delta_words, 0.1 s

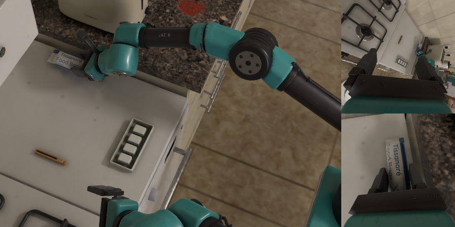R -192 1326 961, -70 61 36, 38 -11 92, 49. L -87 1022 367, -62 63 46, 7 -54 84, 94. Camera 2219, 5 86 51, 100 -6 0

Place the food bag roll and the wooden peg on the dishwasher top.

R up 9 near 1 close 10
